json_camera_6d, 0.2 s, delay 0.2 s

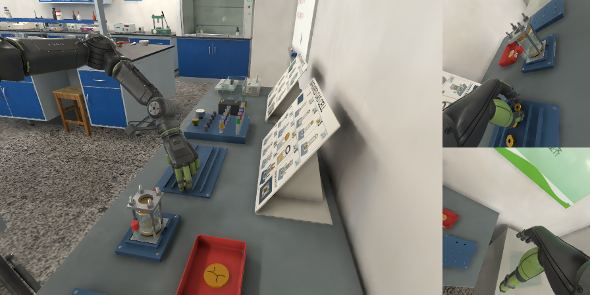R -298 15 56, -2 88 48, 90 22 -38, 96, tips 15 -12 123, 21 106 124, 4 106 125, -13 107 122, -28 104 102. L -112 104 734, 12 88 45, -48 -35 81, 14, tips 15 -32 125, 24 -60 126, 7 -62 125, -10 -40 66, -22 -39 60. Base. Camera 467, 1 -88 -48
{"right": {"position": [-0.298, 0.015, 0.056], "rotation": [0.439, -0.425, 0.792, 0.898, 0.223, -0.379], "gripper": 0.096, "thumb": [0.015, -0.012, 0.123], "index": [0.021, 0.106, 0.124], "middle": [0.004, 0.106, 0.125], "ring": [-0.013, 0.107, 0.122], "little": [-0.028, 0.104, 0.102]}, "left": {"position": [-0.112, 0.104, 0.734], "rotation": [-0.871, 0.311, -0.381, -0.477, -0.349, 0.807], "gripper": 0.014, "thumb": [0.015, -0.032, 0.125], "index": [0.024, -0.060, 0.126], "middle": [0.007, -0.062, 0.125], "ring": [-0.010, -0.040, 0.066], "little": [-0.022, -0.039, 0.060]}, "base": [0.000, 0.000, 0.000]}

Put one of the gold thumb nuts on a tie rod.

{"right": {"position": [-0.298, 0.015, 0.056], "rotation": [0.439, -0.424, 0.792, 0.898, 0.222, -0.379], "gripper": 0.096, "thumb": [0.015, -0.012, 0.123], "index": [0.021, 0.106, 0.124], "middle": [0.004, 0.106, 0.125], "ring": [-0.013, 0.107, 0.122], "little": [-0.028, 0.104, 0.102]}, "left": {"position": [-0.112, 0.090, 0.726], "rotation": [-0.797, 0.364, -0.482, -0.593, -0.316, 0.740], "gripper": 0.000, "thumb": [0.016, -0.048, 0.121], "index": [0.023, -0.055, 0.124], "middle": [0.006, -0.054, 0.123], "ring": [-0.010, -0.040, 0.061], "little": [-0.020, -0.040, 0.055]}, "base": [0.000, 0.000, 0.000]}
